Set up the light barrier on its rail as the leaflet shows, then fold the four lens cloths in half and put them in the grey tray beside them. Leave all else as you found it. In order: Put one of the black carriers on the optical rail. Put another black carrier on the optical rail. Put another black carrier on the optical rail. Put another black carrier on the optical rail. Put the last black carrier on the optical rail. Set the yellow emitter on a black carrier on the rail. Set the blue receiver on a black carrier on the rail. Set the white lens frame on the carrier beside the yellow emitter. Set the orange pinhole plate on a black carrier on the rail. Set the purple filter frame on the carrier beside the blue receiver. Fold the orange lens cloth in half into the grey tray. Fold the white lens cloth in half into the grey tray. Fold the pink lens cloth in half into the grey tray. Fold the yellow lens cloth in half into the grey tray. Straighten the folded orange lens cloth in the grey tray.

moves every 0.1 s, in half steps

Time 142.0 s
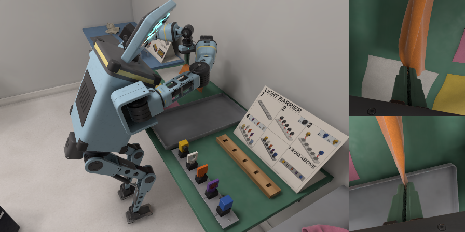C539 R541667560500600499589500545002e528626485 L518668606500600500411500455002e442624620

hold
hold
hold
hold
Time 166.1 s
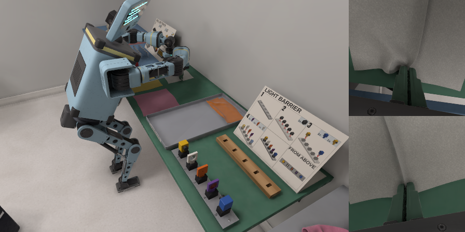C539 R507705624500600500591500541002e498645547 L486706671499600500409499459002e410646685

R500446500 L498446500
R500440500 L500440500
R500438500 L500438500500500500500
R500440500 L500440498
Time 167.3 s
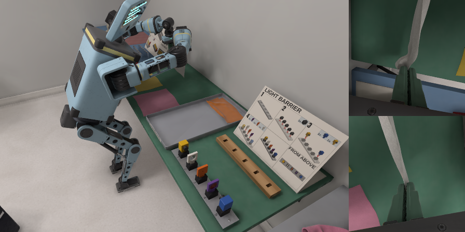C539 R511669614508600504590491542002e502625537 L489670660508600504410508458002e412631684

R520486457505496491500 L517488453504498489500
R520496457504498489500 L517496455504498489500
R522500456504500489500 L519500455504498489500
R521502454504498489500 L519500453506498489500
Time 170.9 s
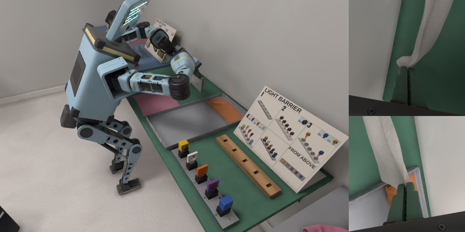C539 R537667558557577530568436536002e504630464 L513668603557577529432564464002e442625653

B500492500
B500487500
B500482500
B500479500
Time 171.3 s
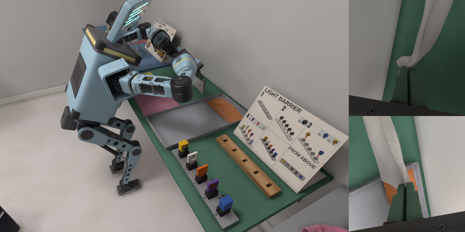C539 R540667552557577530568436536002e507630459 L516668597557577529432564464002e444625649

B500476500
B500472499
B500470499
B499467500
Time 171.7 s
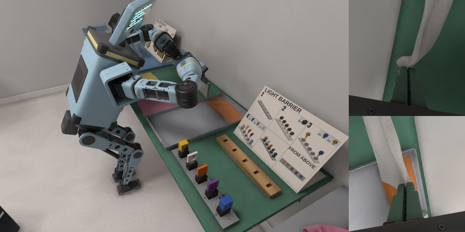C539 R546667541557577530568436536002e512630449 L521668586557577529432564464002e450625638

B499466500
B500464500
B500463500
B500463500
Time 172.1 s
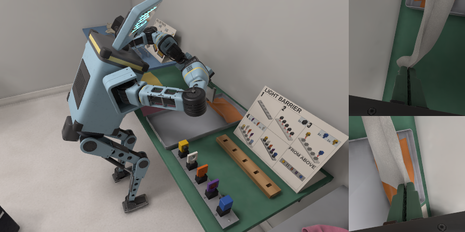C539 R553667526557577530568436536002e519630435 L529668571557577529432564464002e457625624

B500463499
B500463499
B500464500
B500465500
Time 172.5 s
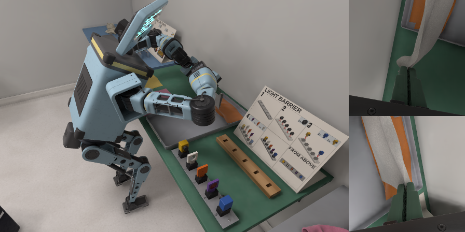C539 R560667512557577530568436536002e526630420 L536668557557577529432564464002e465625610

B500468500
B499470500
B499474500
B500477499
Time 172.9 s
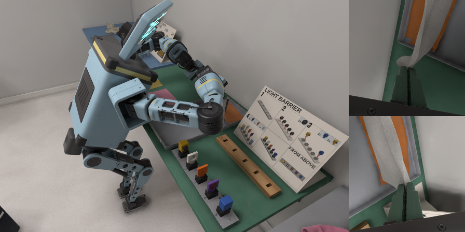C539 R566667500557577530568436536002e532630408 L542668545557577529432564464002e470625598

B500480499
L500502502 B500484500
B500488500
B500492500
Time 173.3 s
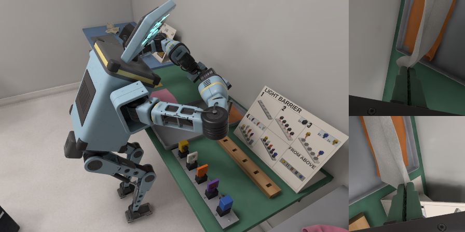C539 R569667494557577530568436536002e536630401 L545669539557577529432564464002e474625591

hold
hold
hold
hold
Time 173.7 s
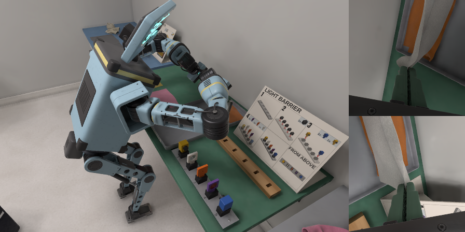C539 R569667494557577530568436536002e536630401 L545669539557577529432564464002e474625590

hold
hold
hold
hold
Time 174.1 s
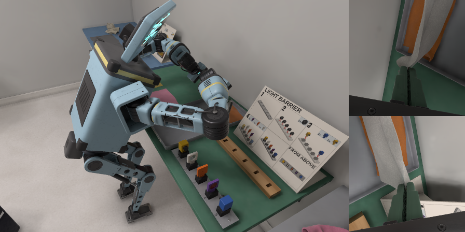C539 R569667494557577530568436536002e536630401 L545669539557577529432564464002e474625590

hold
hold
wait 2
R500504500 L500504500
R500508500 L500508500
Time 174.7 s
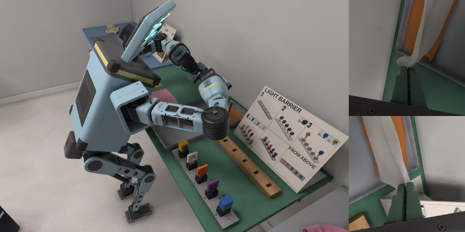C539 R569667494557577530568436536002e536630401 L545669539557577529432564464002e474625590

R498516500500500502500 L500516500500500502500
R498522500 L498522500
R498530500498498502500 L498530498498498502500
R496534499498498502500 L498534498499498504500
